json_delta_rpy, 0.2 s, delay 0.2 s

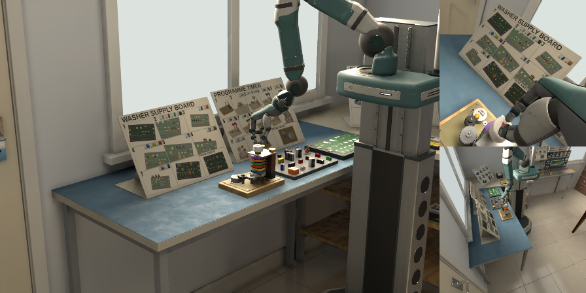R 280 -313 948, 22 6 -97, 25 -97 0, 1, tips 16 35 124, 16 58 126, 6 44 74. Base. Camera 1891 1159 1625, -66 -69 -31, -72 70 -1

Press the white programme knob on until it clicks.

{"arm": {"position": {"x": 0.3, "y": -1.3, "z": 26.6}, "grip": 0.44, "thumb": {"thumb_x": 0.3, "thumb_y": 2.7, "thumb_z": 0.7}, "index": {"index_x": 0.5, "index_y": -2.7, "index_z": 1.5}}}
